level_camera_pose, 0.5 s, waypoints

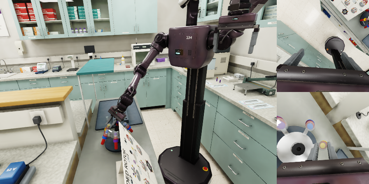R -221 559 856, -61 78 -15, -75 -50 43, 25. L 357 76 600, 0 100 0, -72 0 70, 110. Base. Camera 684, -2 36 93, 100 5 0
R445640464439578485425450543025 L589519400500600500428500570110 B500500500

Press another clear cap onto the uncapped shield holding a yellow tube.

R444640464439578485425450542015 L588519400500600500428500570110
